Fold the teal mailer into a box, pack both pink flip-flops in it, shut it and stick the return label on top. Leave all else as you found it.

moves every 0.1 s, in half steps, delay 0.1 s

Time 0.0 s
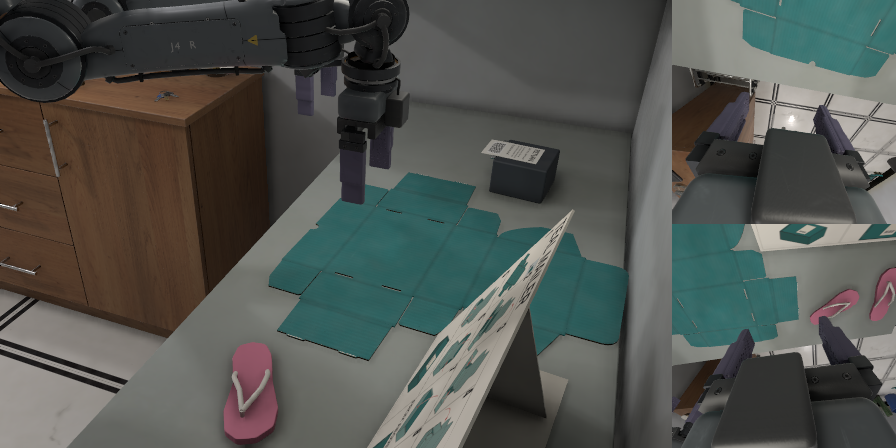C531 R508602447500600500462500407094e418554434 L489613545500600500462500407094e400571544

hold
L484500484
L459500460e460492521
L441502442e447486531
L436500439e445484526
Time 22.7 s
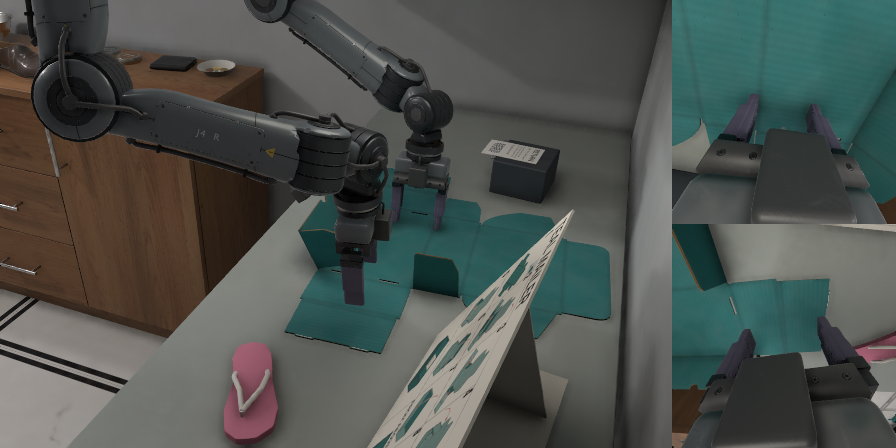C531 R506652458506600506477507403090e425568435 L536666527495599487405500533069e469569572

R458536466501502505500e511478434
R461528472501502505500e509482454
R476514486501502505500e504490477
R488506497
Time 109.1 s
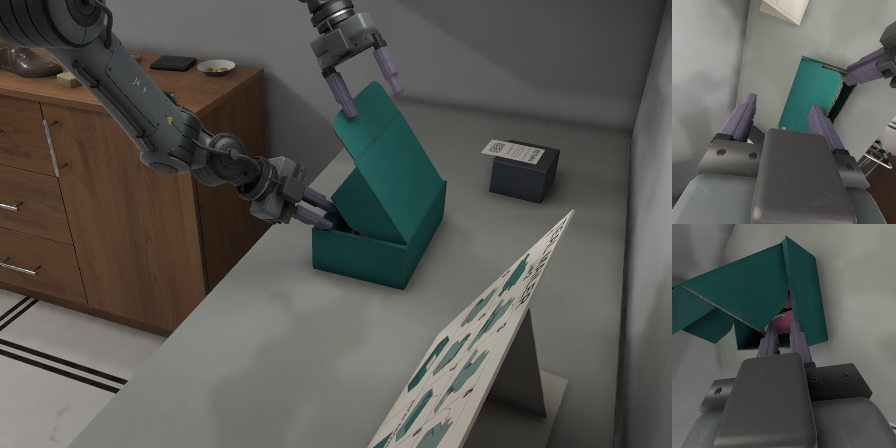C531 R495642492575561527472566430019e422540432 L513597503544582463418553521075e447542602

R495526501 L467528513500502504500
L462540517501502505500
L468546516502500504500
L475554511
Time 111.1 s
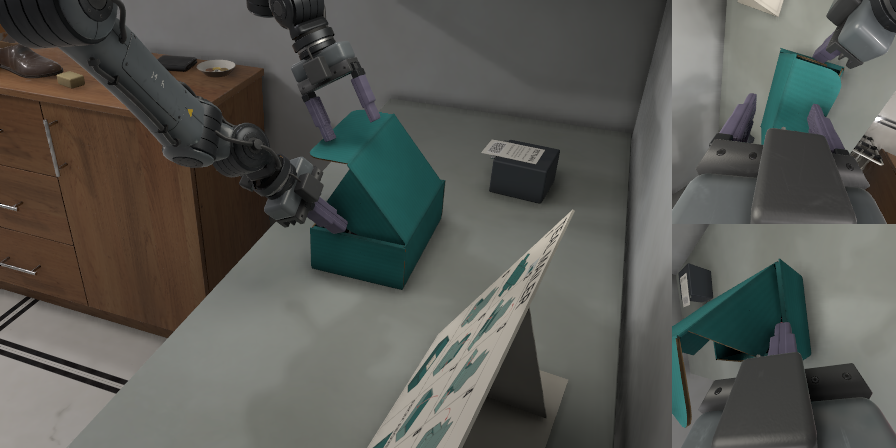C531 R500643485568571518470549418000e427539427 L505609506541584464417551522075e442541604

hold
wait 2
R498506499499498502500
R497512498
R496516500 L501498498
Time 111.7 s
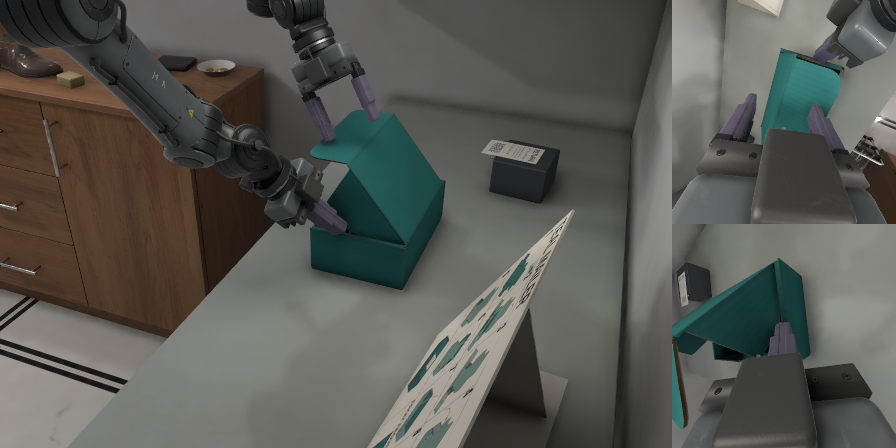C531 R500644485567572518471548418000e427539427 L505609506541584464417551522075e443541604

R494516503 L499502497
R496516502 L497526498
R494522503 L496552500499500502500
R493524500 L504556498501500505500
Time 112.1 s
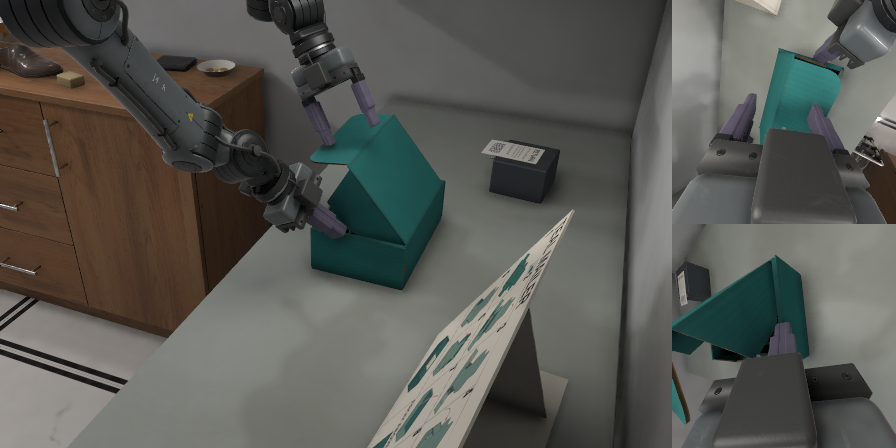C531 R499645485568571519471550418000e427539429 L504614506541584464416550522075e443541602

L518544492505502512500
L528534488508504521500
L530526488510506527475
L521512492506504517500
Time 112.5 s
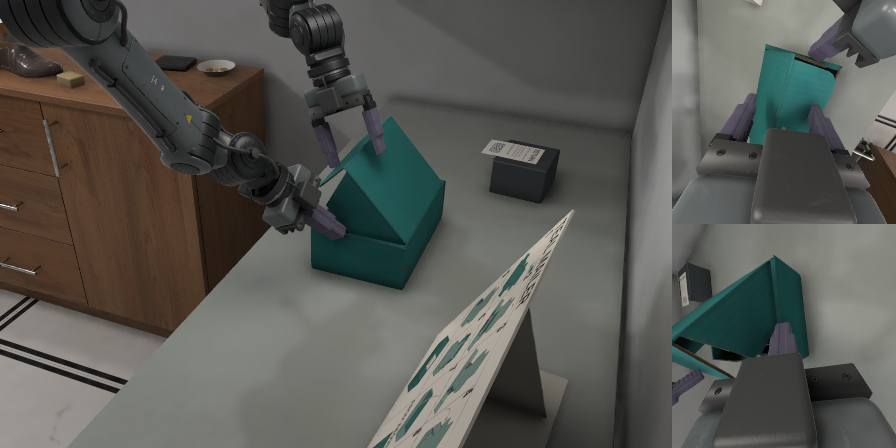C531 R499646485568570519471550419000e427539429 L509623504527591468411536527075e447544593

hold
hold
hold
hold
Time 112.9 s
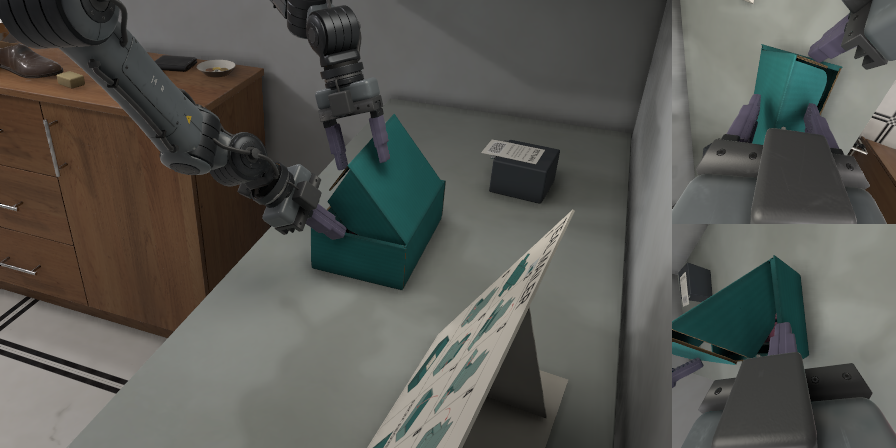C531 R499646485569570519471550419000e427539429 L509623503524592469410533528050e447544591

hold
L502500504500500500497
hold
hold
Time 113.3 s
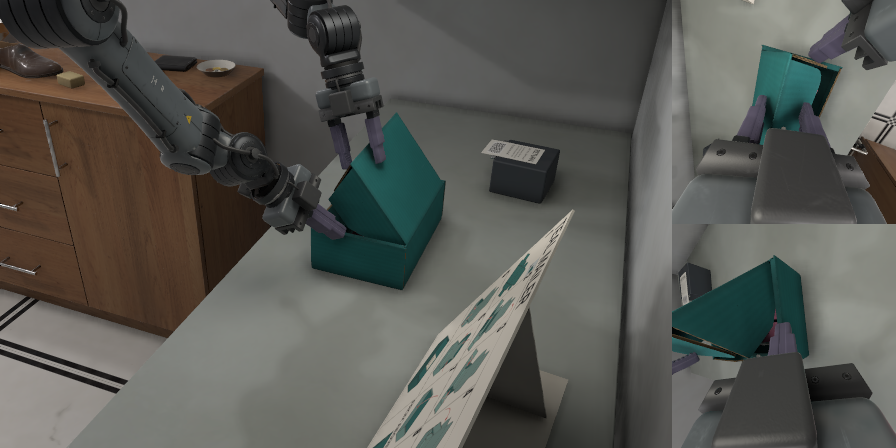C531 R499646485568570519471550419000e427539429 L509623503524592469410533528048e447544591

L501504503
L498518503505502508500
L494534503508504514500
L492544505505502512500
L491546507501500503500
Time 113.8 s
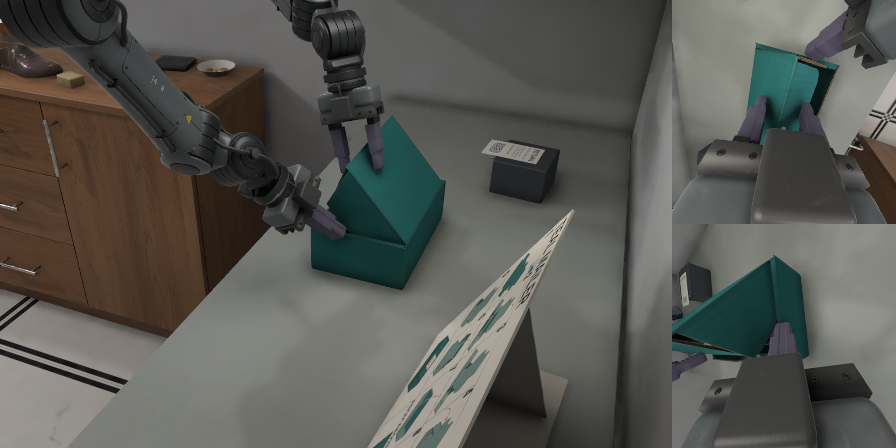C531 R499646485568570519471550419000e427539429 L509627503517594471409526531048e449545587

L491538507498500492500
L493528508495498485500
L495524509492496482500
L493524508492494482500
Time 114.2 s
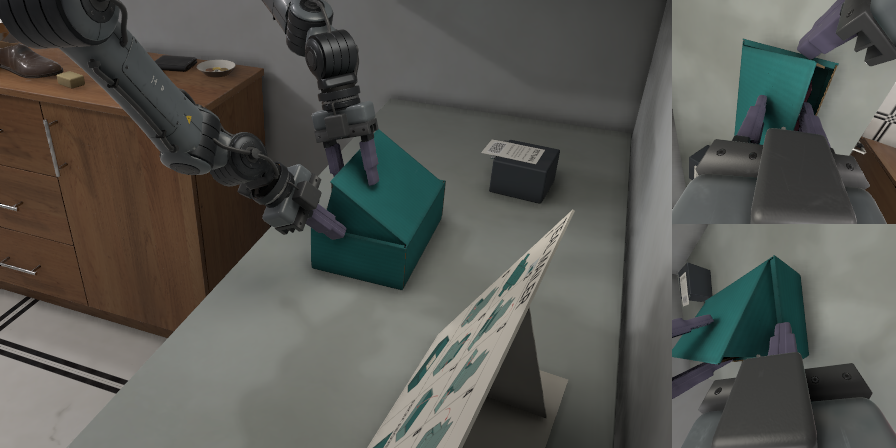C531 R499646485568570519471550419000e427539429 L507634504524592469410533529049e448544590

L490528508492494482500
L484534511492494482513
L465526521497496494500
L444518528501498505500
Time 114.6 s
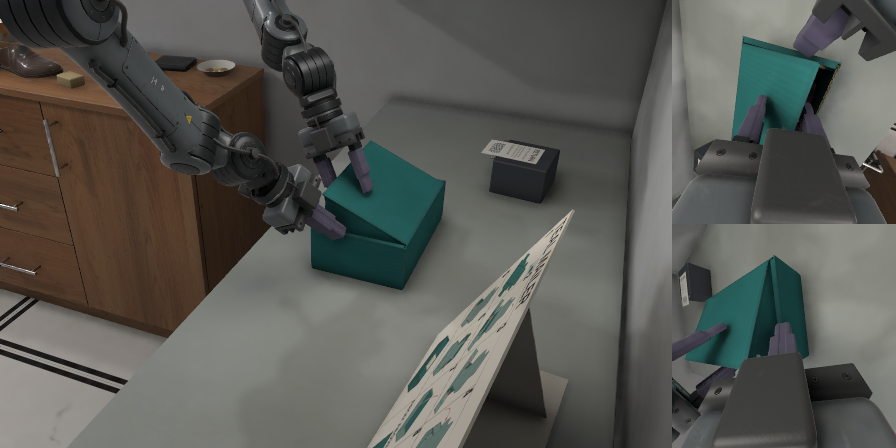C531 R499646485568570519471550419000e427539429 L504640505537586465415547524050e445544592

L443528529504500509500
R494518503 L457538521504502509500
R497504501 L471532513
R499486497 L484522507
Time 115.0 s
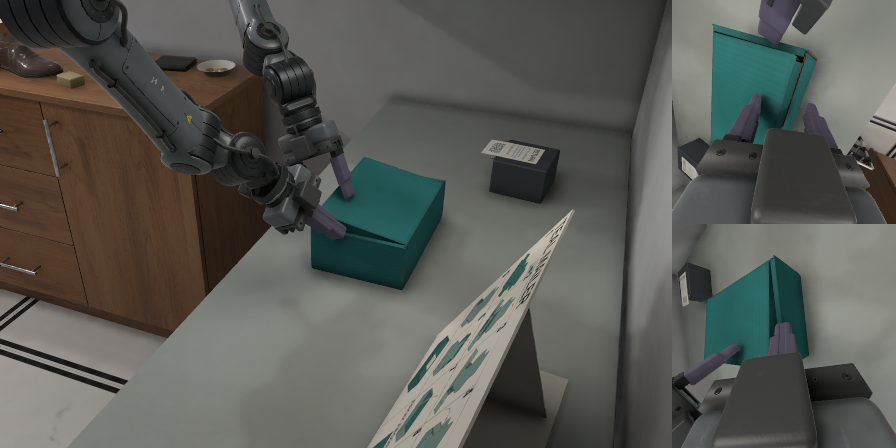C531 R499645485568571519471550418000e427539428 L494646509532588466413542526062e442544593

R494464478 L491520504
R489450459497496501500e490468434 L498514499
R496462467488478500500e509466438 L498492499
R509478493482458499500e531472455 L500466504500500500468
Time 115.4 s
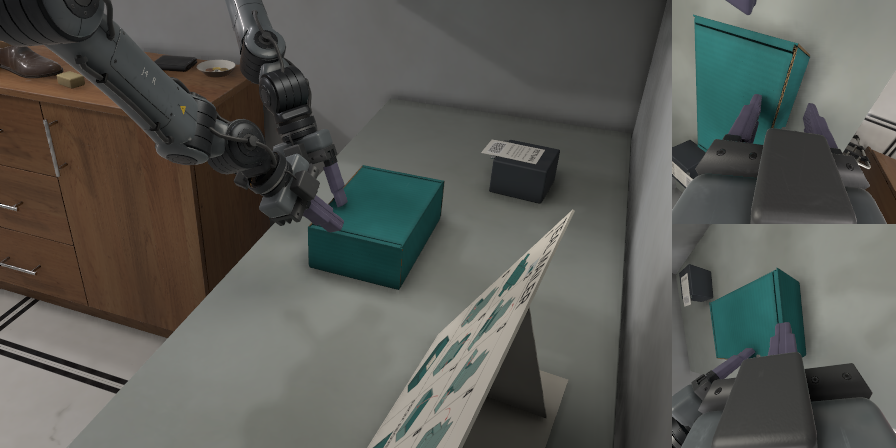C531 R497638479566572519473547416000e426534417 L493649510532589466413541526062e442544592

R518486506478450498500e542474464 L507454539
R516490505477448500500e544474468 L511452569
R514492504476448502500e547474472 L510452582e479474583
R513490501476448502500e547474475 L508454577
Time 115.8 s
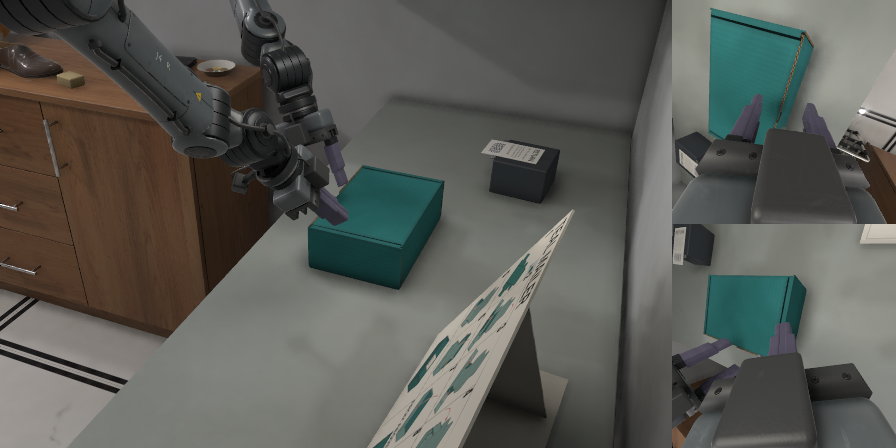C531 R501635480557576530508531405000e436528410 L494639520532589466413541526045e439540607

R513490501477448500500e547474479 L505470547
R513490501477450500500e549476485
R515490497475450499500
R514488499477448500500
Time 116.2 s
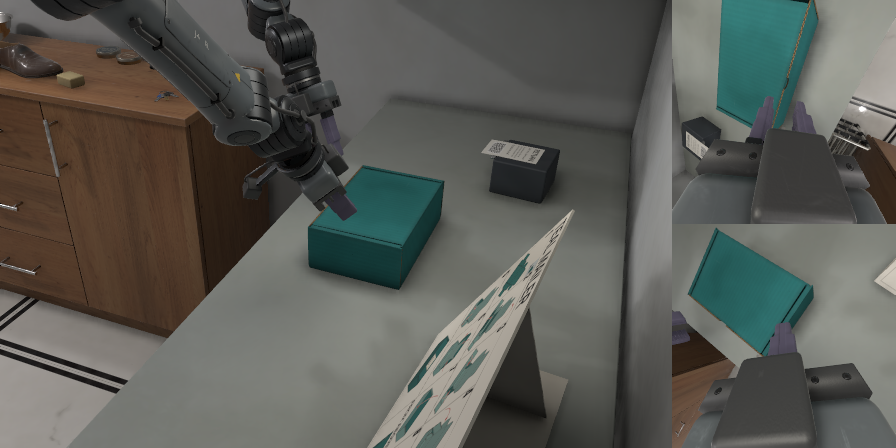C531 R504632480544583535544514411000e446523406 L495633528532588466413542526030e437537613

R513488501476448502500
R512490500478452501500
R507494500486470501500
hold
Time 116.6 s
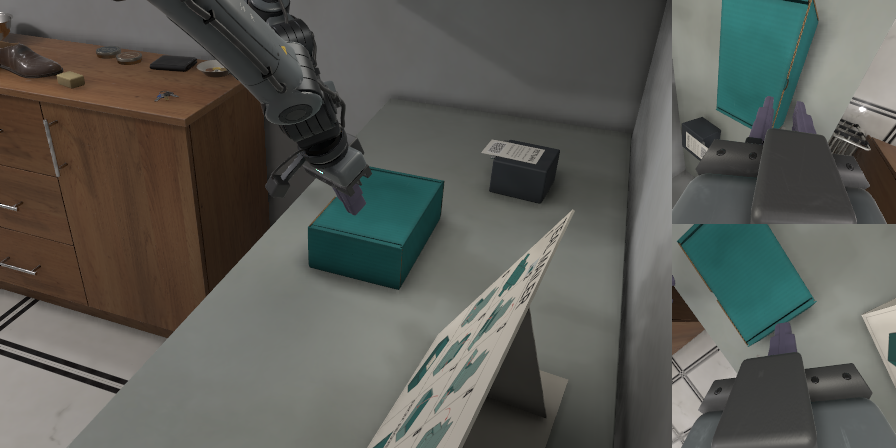C531 R507630480531589534573501432000e455519406 L495633528532588466413542526030e437537613

hold
hold
hold
hold
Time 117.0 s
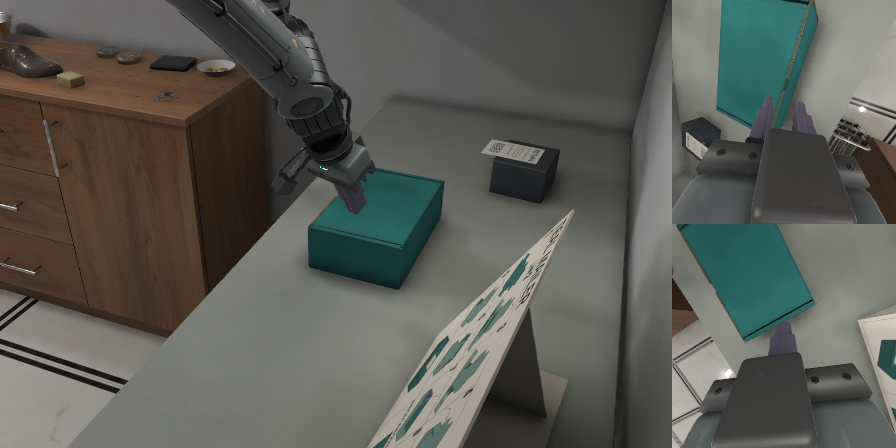C531 R506630480530589534574500433000e455519406 L495633528532588466413542526030e437537613

Re505502496 Le498506503
hold
Re502508489 Le497514510
R500498500e498514487 L500498500e497520512
Re497516485 Le496524514
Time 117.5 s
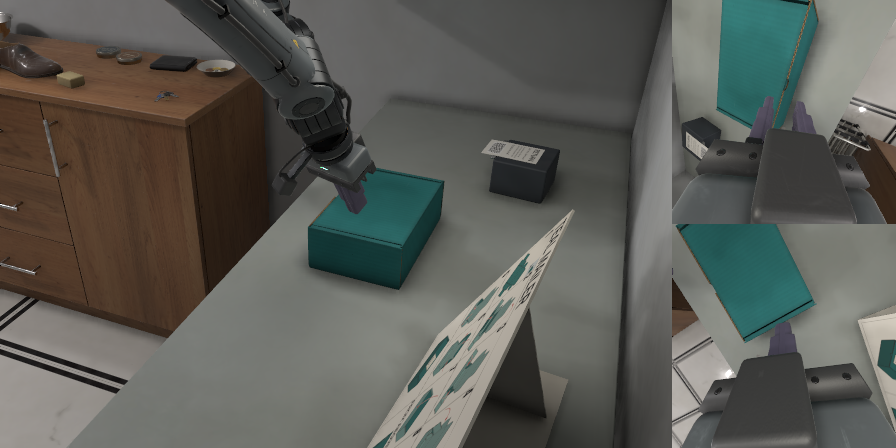C531 R506630480530589534574500433000e455520404 L495634528532589466413541526030e437540615

Re497516485 Le496522514
Re497518485 Le496526514
Re498520483 Le495530513
R500500500e498522483 Le496532514
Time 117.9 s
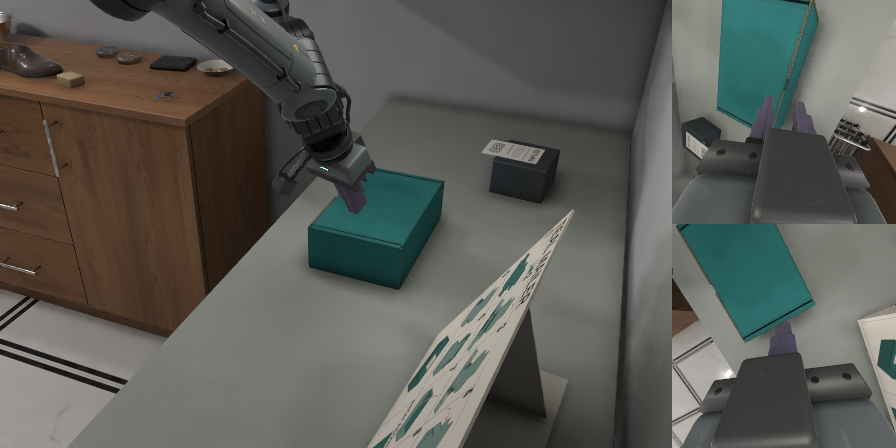C531 R506630480530589534574500433000e455524400 L495633528532588466413542526030e436546618

Re498522483 Le496532514
Re497522485 Le496532514
Re497522485 Le497532512
Re499522486 Le497532512
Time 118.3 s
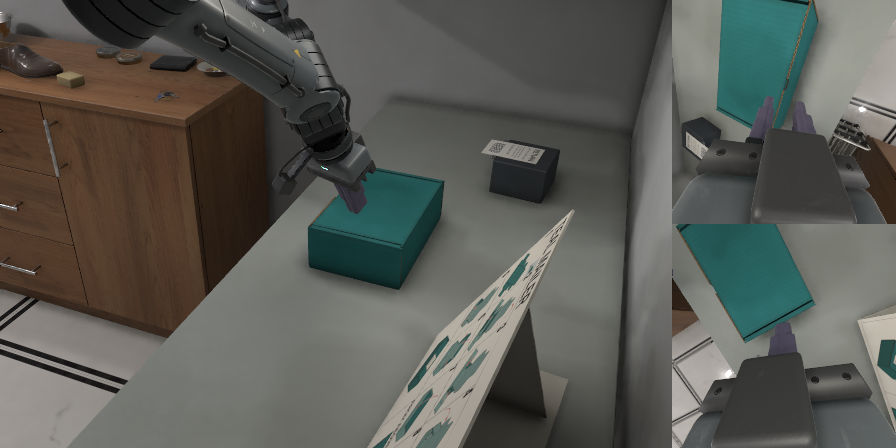C531 R506630480530589534574500433000e454529397 L495633528532588466413542526030e435553621

Re499522486 Le498532511
Re498522487 L500500500e498534511
Re500524488 Le498534511
Re500524488 Le499536509
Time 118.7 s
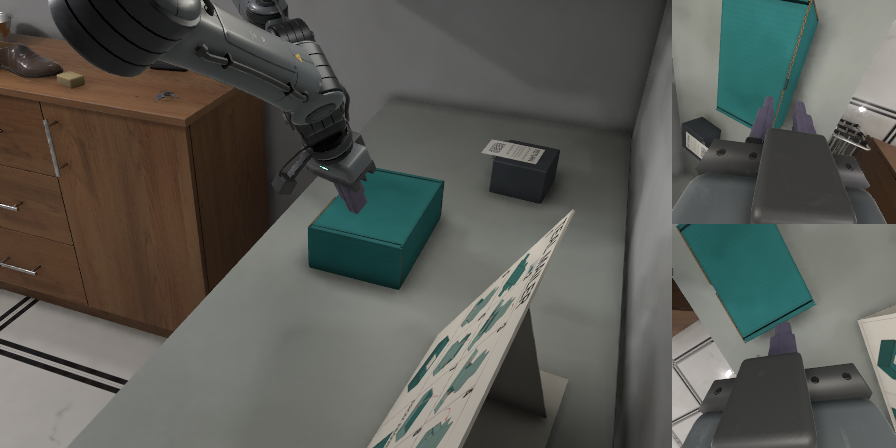C531 R506630480530589534574500433000e454535394 L495633528532588466413542526030e435561623

Re502524489 Le499536509
R500502500e502522489 Le500534507
Re502518492 L500502500e500528504
Re501514494 Le501522503
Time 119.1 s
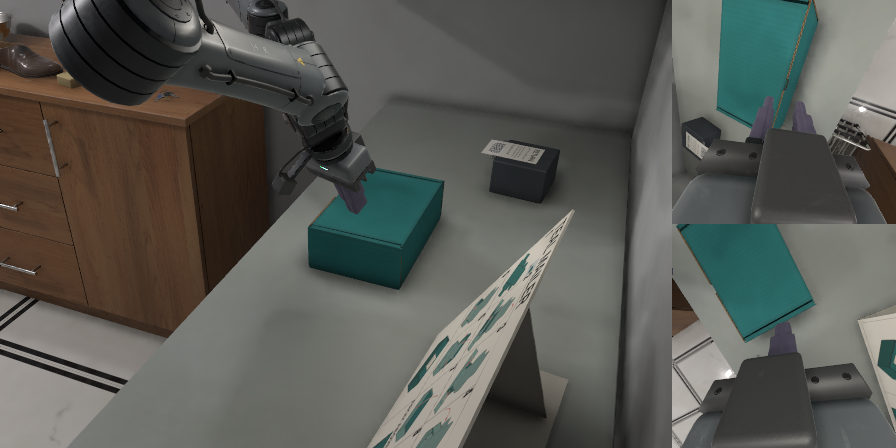C531 R506630480531589534574500433000e454539391 L495633528532588466413542526030e435568625

Re500512496 Le501518503
R500502500
Re501506498 L500502500e500508500
hold
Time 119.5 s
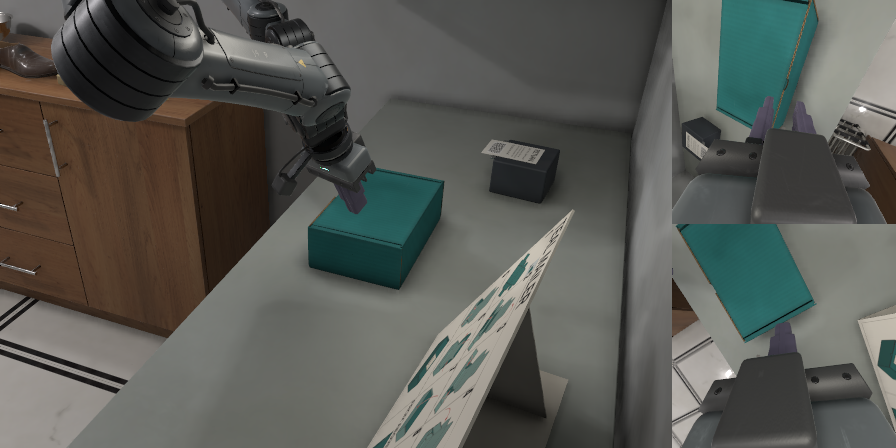C531 R506630480530589534574500433000e454541391 L495633528532588466413542526030e435570626

hold
hold
hold
L502502501
L513502501499500497500
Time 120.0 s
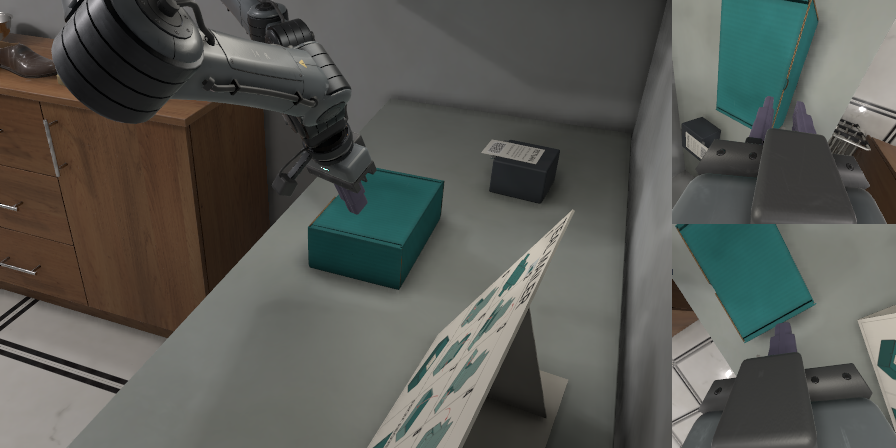C531 R506630480530589534574500433000e455541391 L495634528532588466413542526030e435571626

L535506504500502493500e501506494
L564510510499504486500e501510487
L590512516498506480500e503510483
L611512524496508475500e507512481
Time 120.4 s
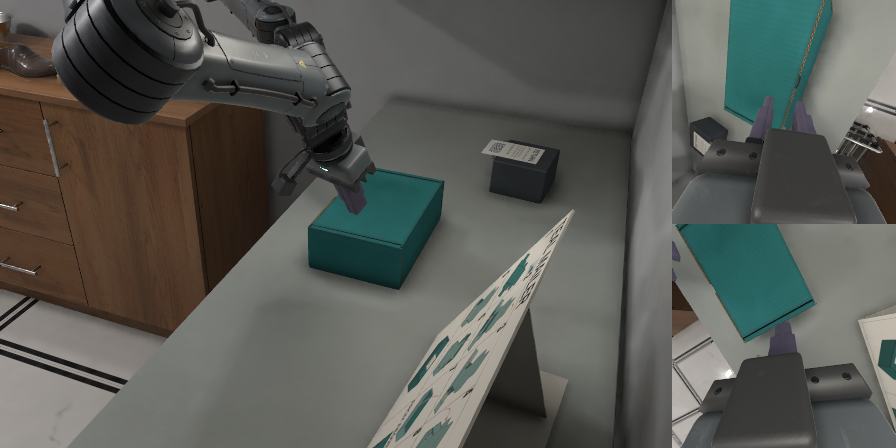C531 R506630480530589534574500433000e455541391 L505635530538585465417548527030e435572623

L627512537497508470500e508514479
L635508554498506468500e508516475
L636506568498506468500e507516472
L629504581498506468500e508516470
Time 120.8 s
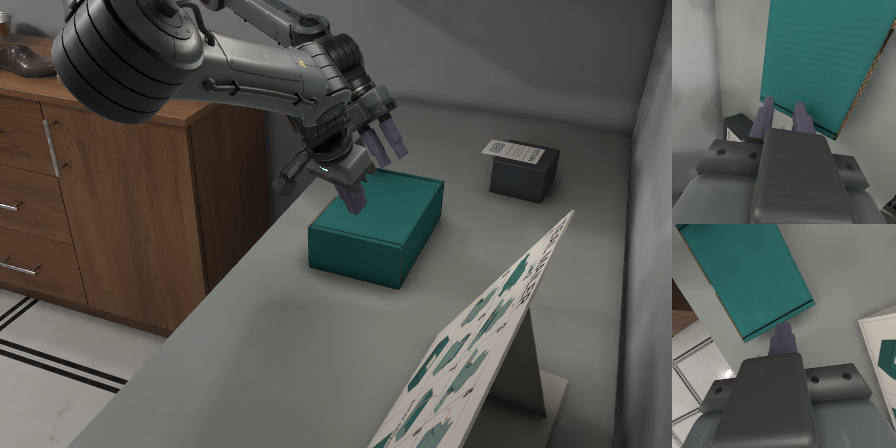C531 R506630480530589534574500433000e455541391 L533637539554574461431566530030e437576618

L616500591495502469500e508514470
L599498600494500471500e506514471
L579498602493498473500e506514471
L559496600492496474500e505512473
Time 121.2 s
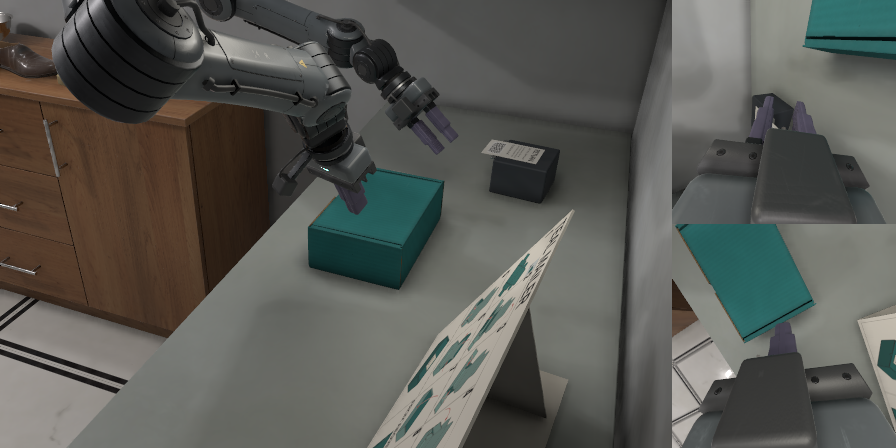C531 R506630480530589534574500433000e455541391 L557637560568559457449581529030e439579611

L541496592491494476500e504510474
L527496581492494479500e503508476
L515496565491494483500e502506480
L508496549494494487500e502504485
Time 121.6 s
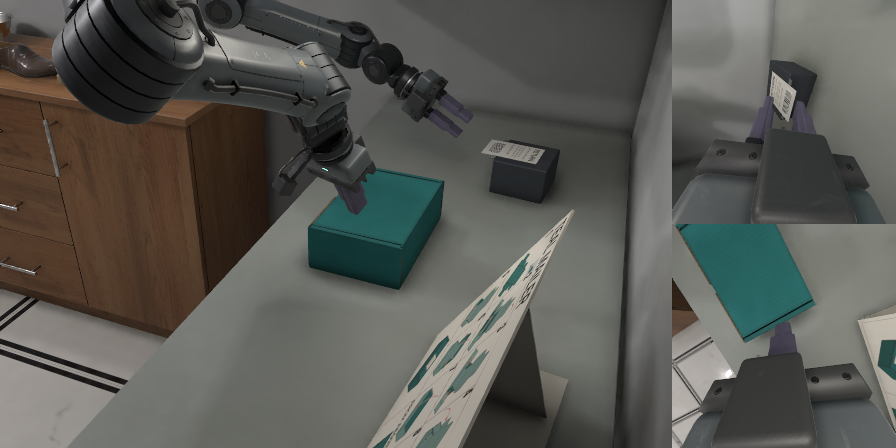C531 R506630480530589534574500433000e455541391 L566636579579543456462590521030e440581606

L504498533496494491500e501504491
L503500515e500502496
hold
L500500500
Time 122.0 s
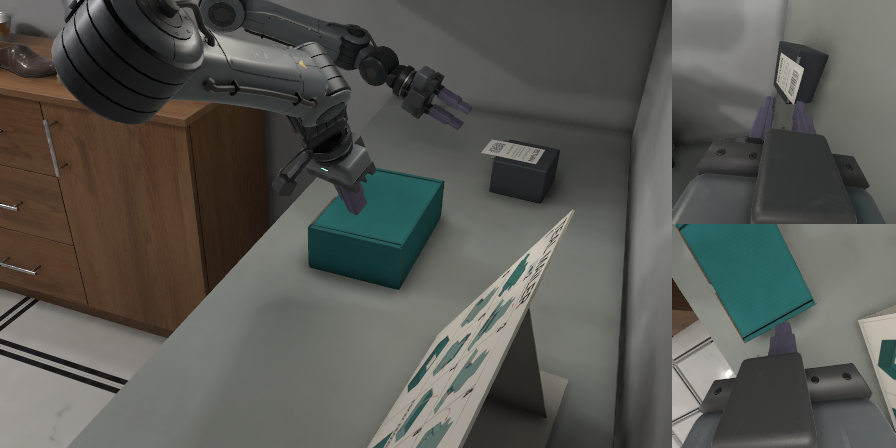C531 R506630480530589534574500433000e454541391 L567636585582538457467593517030e440581605

hold
hold
hold
L515526490495502492500
L531552479490504485500
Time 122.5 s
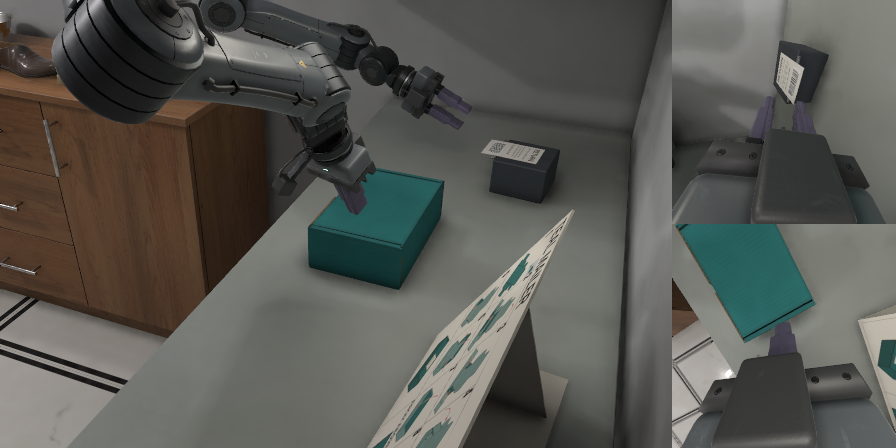C531 R506630480530589534574500433000e455541391 L568638584583535457469594516030e443582605

L545554471492502486500
L548544473496500491500
L541528478
L530512485
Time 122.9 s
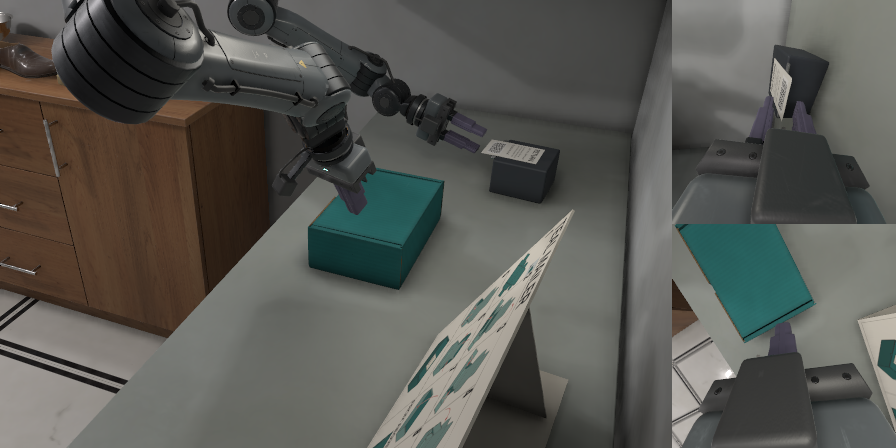C531 R506630480531589533574500433000e455541391 L577648578585527454476596513030e459582601

L524504486
L523502488
L517500491
hold
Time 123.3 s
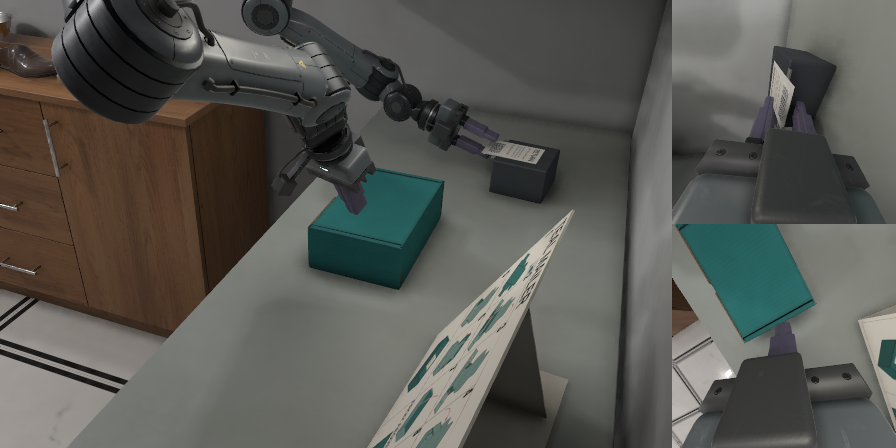C531 R507630480530589534574500433000e454541391 L582648576585527454476596513030e464581600

hold
L497500501500500500470
L500500500
hold
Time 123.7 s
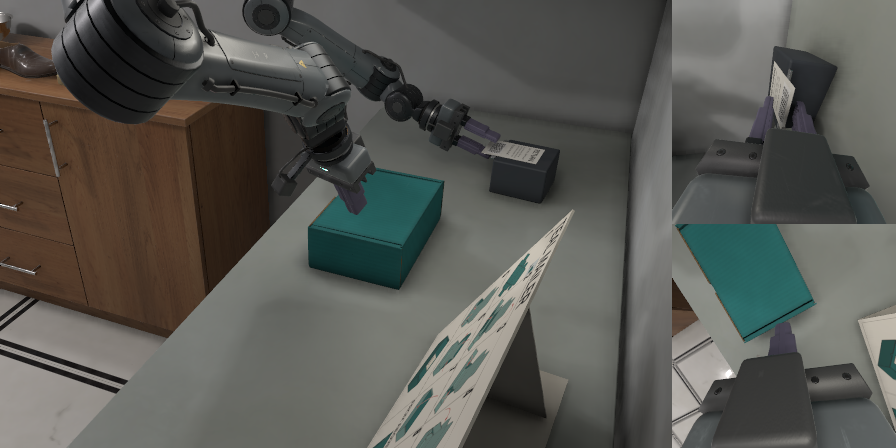C531 R506630480530589534574500433000e455541391 L582648576585527454476596513026e464581600

hold
hold
hold
R500500500
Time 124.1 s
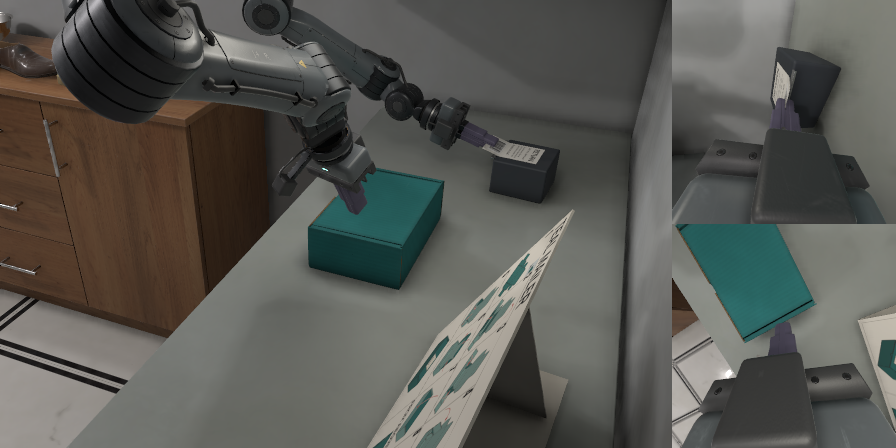C531 R506630480530589534574500433000e455541391 L582647576585526454477597512000e464581600

L499502502
L499494502
L499488502
L497482501
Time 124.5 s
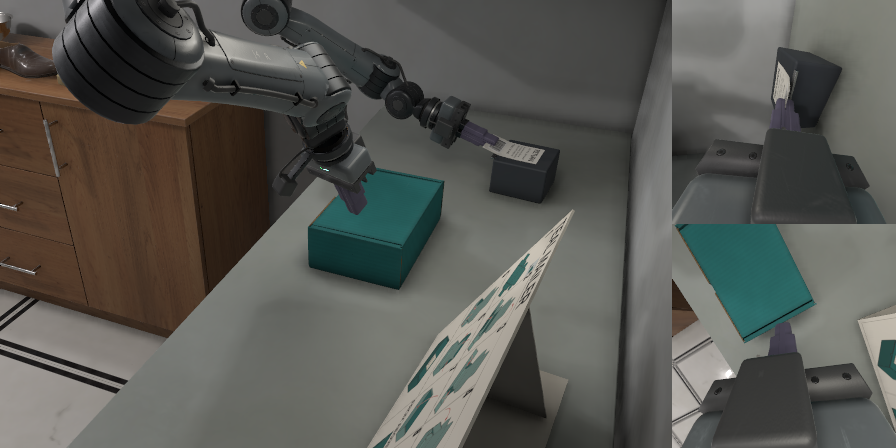C531 R506630480530589534574500433000e455541391 L582646575585527454476596513000e462582600

L494468503
L491452504e463504499
L492446505e463504499
L494446503e467502504
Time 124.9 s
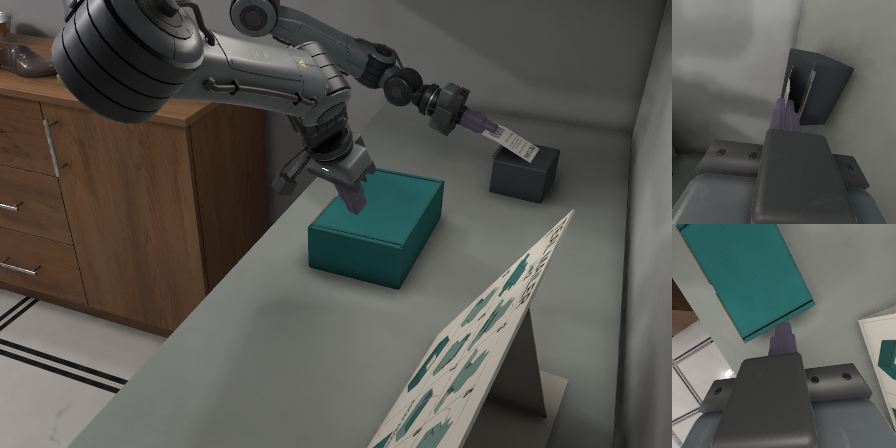C531 R506630480530589534574500433000e455541391 L581637576585527454476596513000e455583601

L490446506e468502507
L487446506e468500507
L487448506e471498506
L490450506e475498506
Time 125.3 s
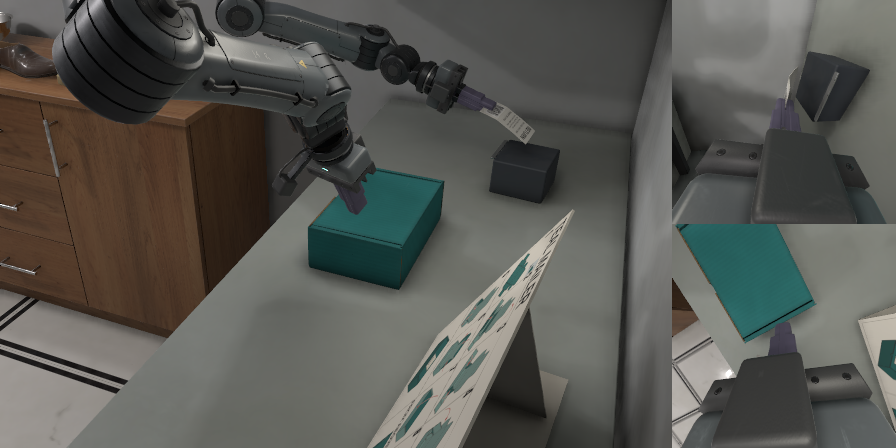C531 R506630480530589534574500433000e455541391 L578625578585528454476596513000e448582602

L494470503
L497492501
L500498500
hold
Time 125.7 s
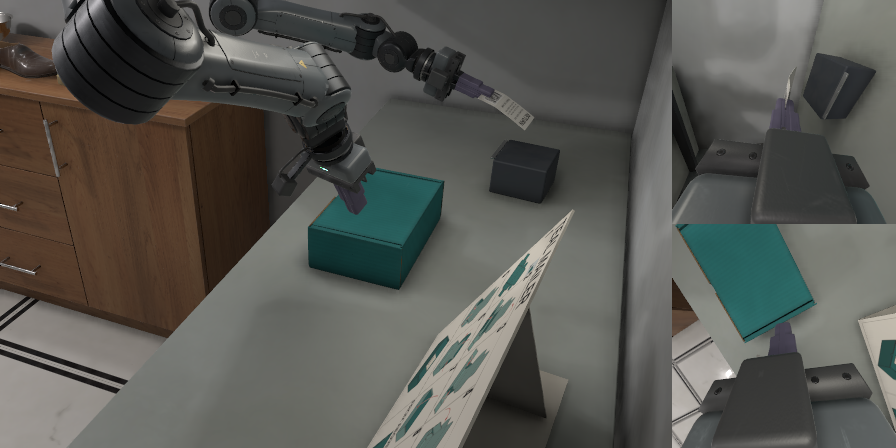C531 R506630480530589534574500433000e455541391 L577621578585527454476596513000e446582603

L500500500
L495504492
L483514474500502500500
L464524446501502503500e472500493
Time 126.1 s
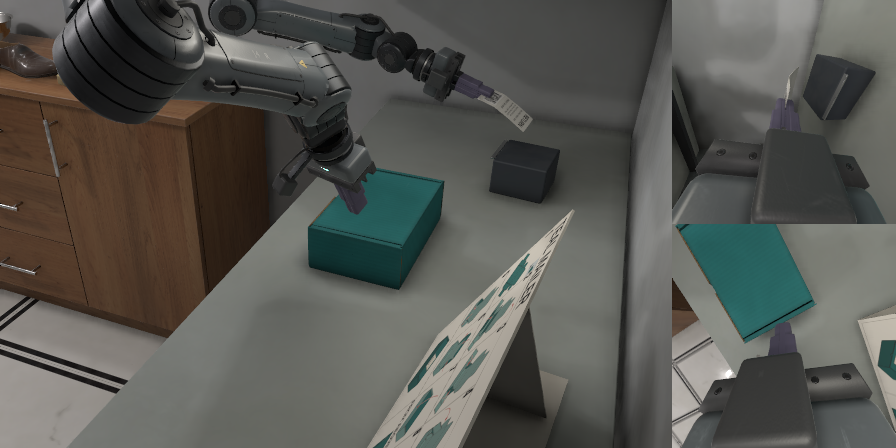C531 R507630480530589534574500433000e455541391 L576622576584527454476596513000e445583602

L443534420501504503500e454498491
L421538398e439498485
L402534382502502501500e423494480
L384524374502502504500e415488478
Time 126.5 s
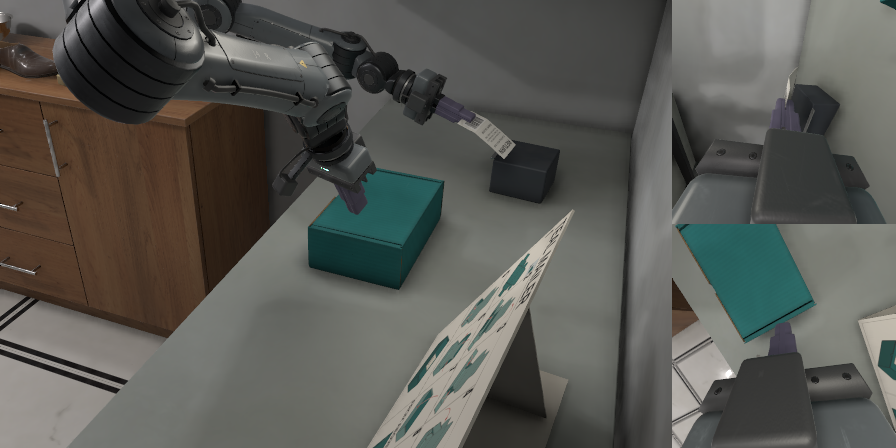C531 R506630480530589534574500433000e455541391 L559630555583529452475596515000e432582599

L373510372502500504500e409480477
L368494378501496503500e409474477
L369482391501494503500e412468476
L376472406501492503500e419464476
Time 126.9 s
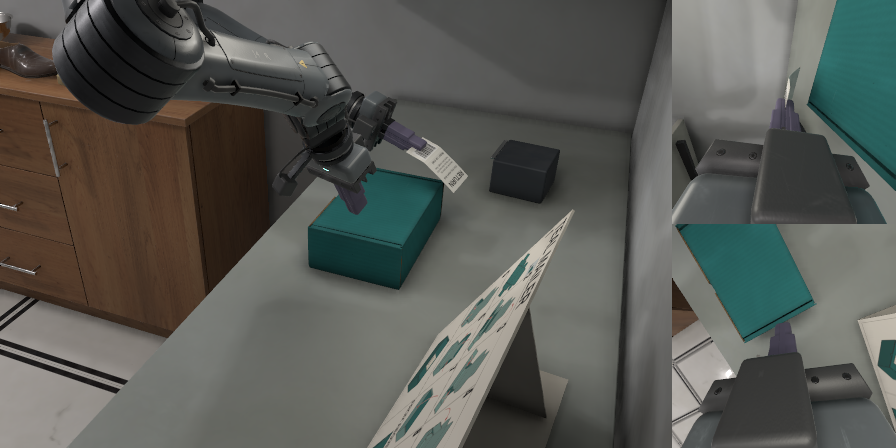C531 R506630480530589534574500433000e455541391 L530629528583532455472595515000e412576594

L391464424502490501500e430464477
L409462442502490501500e441466482
L428466457502490501500e455472485
L449474472499492502500e468478488
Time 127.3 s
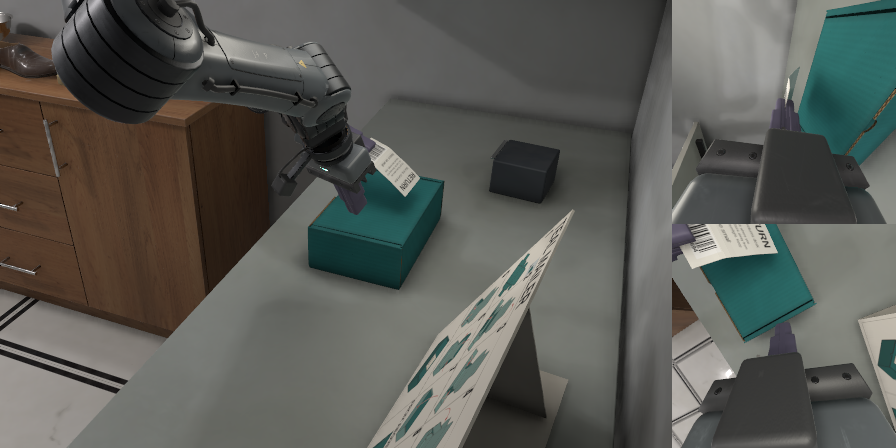C531 R506630480530589534574500433000e455541391 L509621515586534462469594514000e398569589

L470484484e481486493
L487492495500498500500e492496498
Le498500499
hold
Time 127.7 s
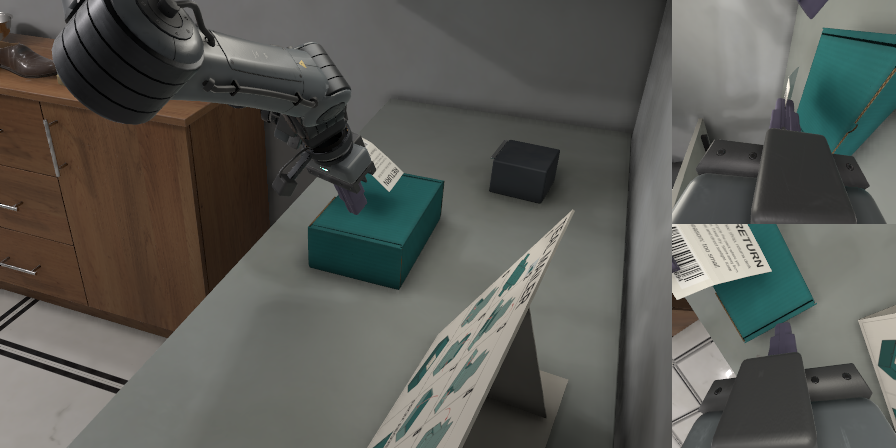C531 R506630480530589534574500433000e455541391 L505619513587534464468594513000e396567588

hold
L503524499
L504548500
L505556499
R503502506 L505552499
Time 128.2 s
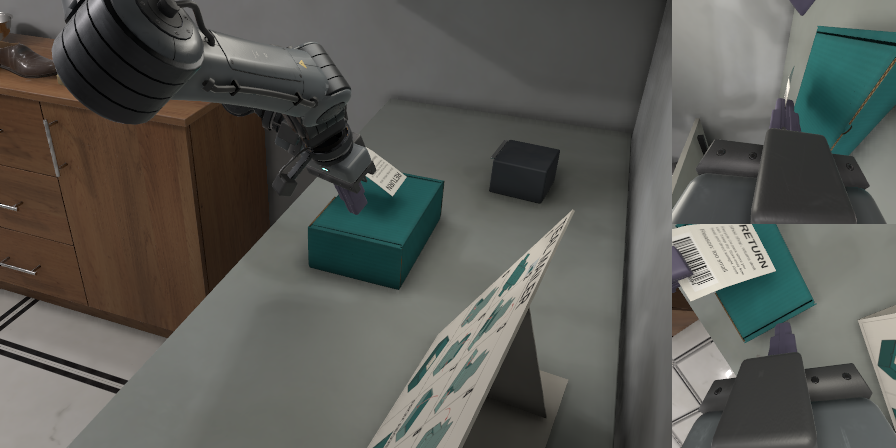C531 R506630480530589534574500433000e455541391 L506625513587534463469594513000e399569587

R519510539 L503548499
R534518576500502500500 L503542499
R544522595 L503538502
R543522593500502500500e561540578 L502536501
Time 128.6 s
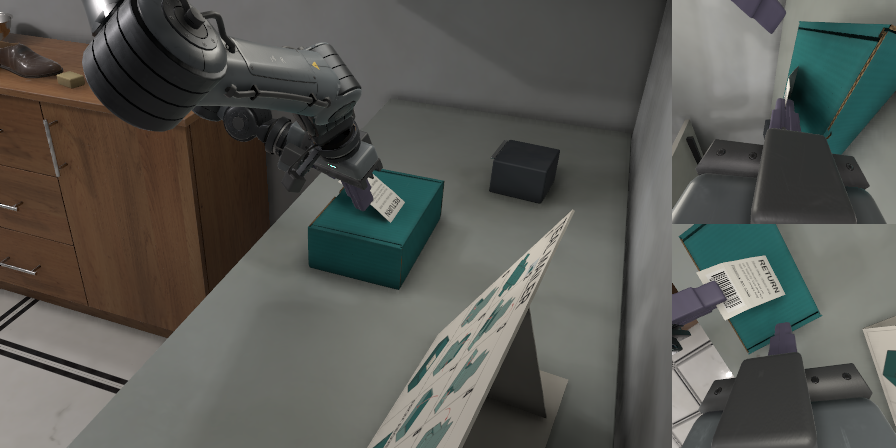C531 R511633491531589534574500432000e464549401 L507636512587534463469594513000e403572585

R539530588e555536581 L498538499500502500500
R536536581e542534578 L500534500
R521538552e521526552 L499522502
R506536517e503516523
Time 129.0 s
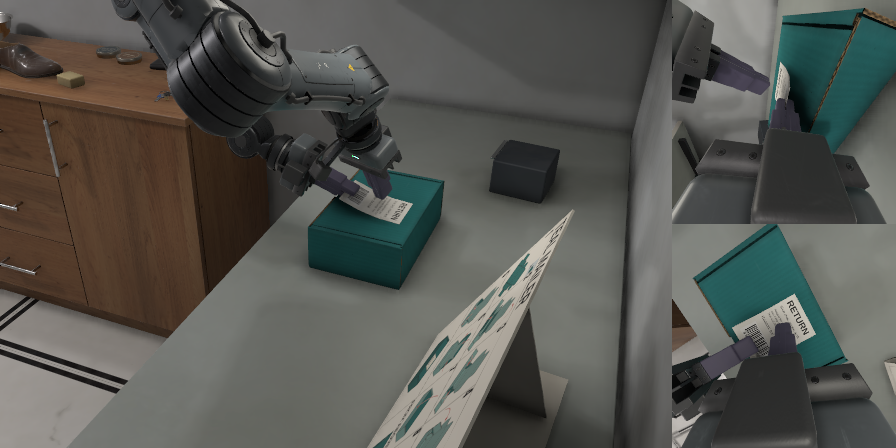C531 R520640509531589533573500432000e473556417 L507643513586534463469594513000e406574584

R498528496e497508505
R498516496
R500510500
R500512500 L500498500500500500510
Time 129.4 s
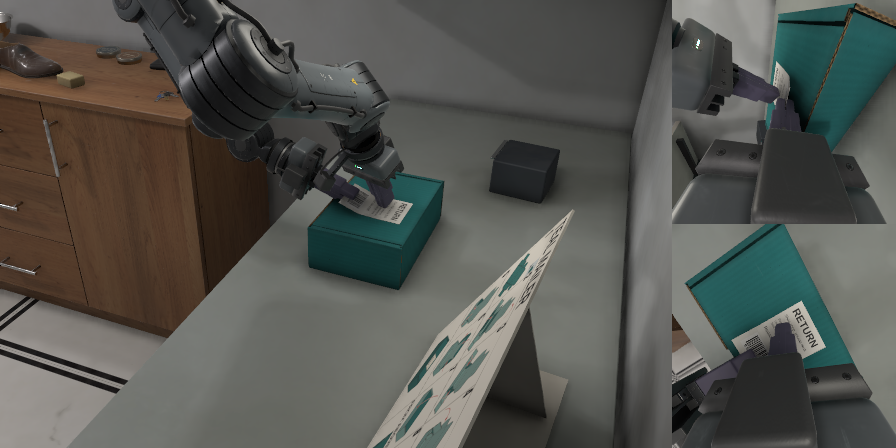C531 R520645510531589533573500432000e473557418 L507644512586534463469594514000e406574584

L500498500500500500509
hold
hold
L498500503
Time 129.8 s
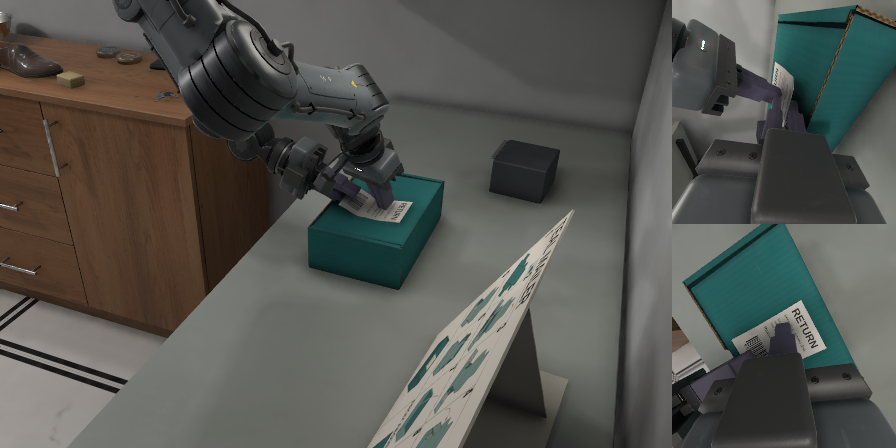C531 R520645510531589533573500432000e473557418 L507643512586534463469594514010e405574584

L487496506
L475492511
L469492514
R502504501 L469490521502500501521
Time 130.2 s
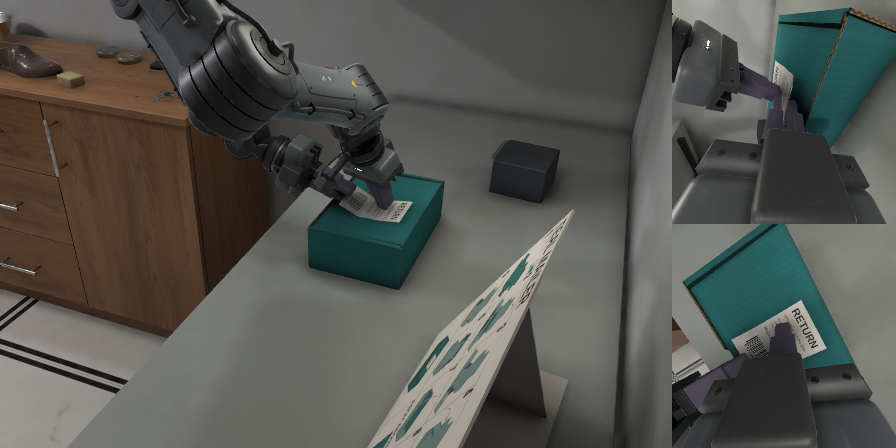C531 R520645510531589533573500432000e473558418 L503642514586534463469594514008e402572586

R511490497 L481482552503500506500
R523476493 L495474583505500512500e471468562
R535482488 L502470599506500513500
R537500485 L502470599506500513500
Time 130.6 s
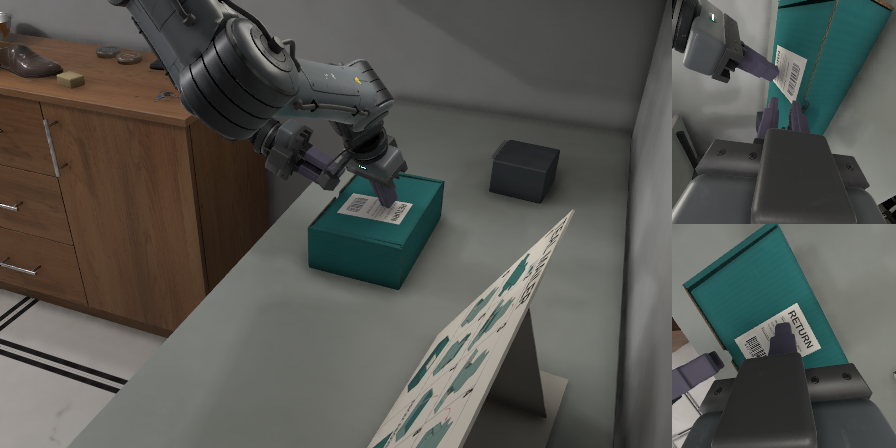C531 R523642509531589533573500432000e474556417 L500638527584541464463591516029e396565599

R523512488 L500470598505500512500
R508512498 L501472593505500512500
R500512500 L502482557
R496508500 L502494517
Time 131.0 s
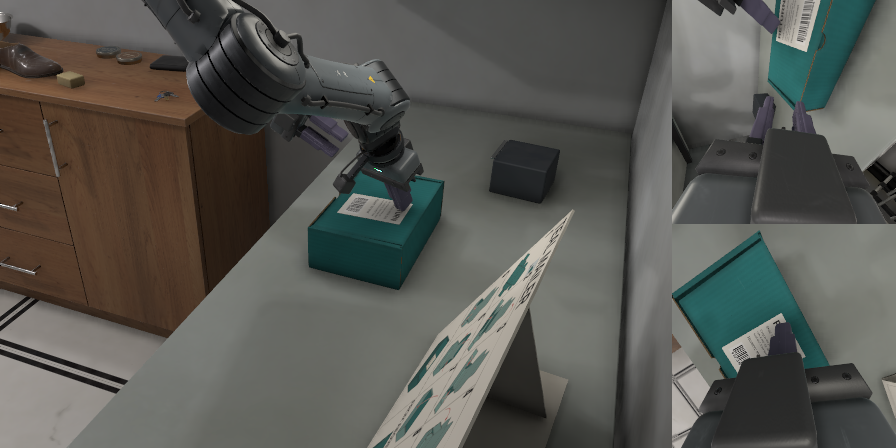C531 R527644507531589533573500432000e474556418 L500632547580550465455587520029e395558613

R479492504 L501500498500498500500
R459476515
R444480525e489502491
R438492526e489508496
